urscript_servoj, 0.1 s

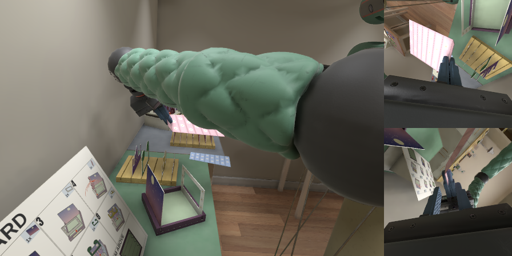R joints 99 44 -104 101 -16 48 132, 751 -20 342, -23 91 -35, -84 0 54, 30. L joints 95 36 -93 95 -47 83 -26, 730 31 311, -49 -42 -76, 84 0 -54, 0. Torso joints 714. Camera 694 681 519, -6 -94 -33, -100 3 8
servoj([1.7216, 0.7762, -1.8102, 1.7704, -0.2749, 0.8384, 2.3075]) # right
rq_move(185) # right
servoj([1.6580, 0.6246, -1.6262, 1.6567, -0.8127, 1.4475, -0.4578]) # left
rq_move(255) # left
set_torso([0.714])

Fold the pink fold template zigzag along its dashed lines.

servoj([1.7123, 0.7541, -1.8105, 1.7812, -0.2817, 0.8014, 2.3053]) # right
servoj([1.6582, 0.6248, -1.6260, 1.6576, -0.8126, 1.4470, -0.4573]) # left
rq_move(254) # left
